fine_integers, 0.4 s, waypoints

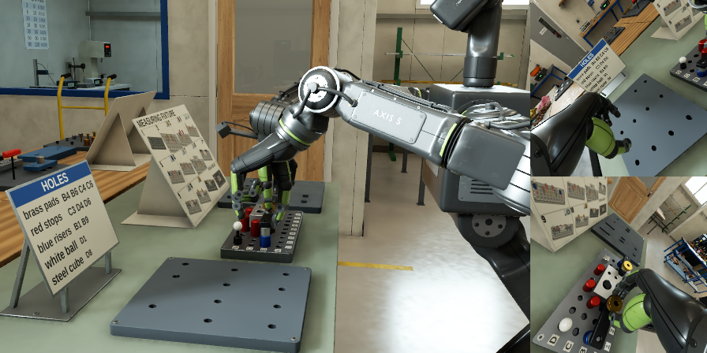R 450 65 86, 1 0 -100, -1 -100 0, 29, tips 13 24 124, 24 68 126, 6 68 126, -10 42 56, -22 41 51. L 422 386 156, 0 0 -100, -99 17 0, 28, tips 15 -17 124, 15 -77 125, 6 -43 75, -10 -40 66, -22 -39 60. Base. Camera 296 1172 399, 14 -96 -22, -99 -15 2
45012,6543,8552,31405,-230,100,2872,1288,2433,12394,2408,6766,12560,586,6843,12583,-1001,4246,5606,-2175,4129,5080,42247,38573,15608,-20211,24031,21,2818,1510,-1696,12438,1544,-7688,12524,619,-4339,7451,-962,-4033,6571,-2157,-3927,5951,0,0,0

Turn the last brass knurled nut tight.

44884,5968,10751,31396,291,88,7056,1495,342,12403,2381,8965,12481,585,8929,12486,-997,4070,6321,-2137,3960,5674,42253,38565,15602,-20208,24028,34,2815,1510,-1664,12432,1552,-7780,12485,616,-4340,7462,-965,-4025,6567,-2141,-3936,5953,3,-5,0
